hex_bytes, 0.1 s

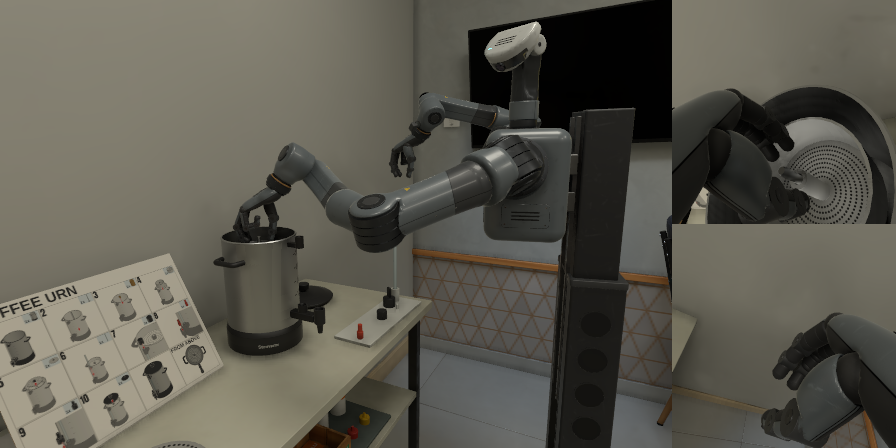R 223 141 1511, 0 100 1, -66 -1 75, 30, tips 16 23 124, 26 70 125, 6 70 125, -13 40 66. L -207 257 1115, 0 100 0, 100 0 -5, 41, tips 17 -18 124, 26 -76 125, 6 -76 125, -13 -42 63. Base. Camera 539, -1 20 98, 100 3 0

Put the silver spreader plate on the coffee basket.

800800800800800800AE18008008008008008008008008008008008007C87F67358028027E58E480080080080080080080080080080180D813800800800
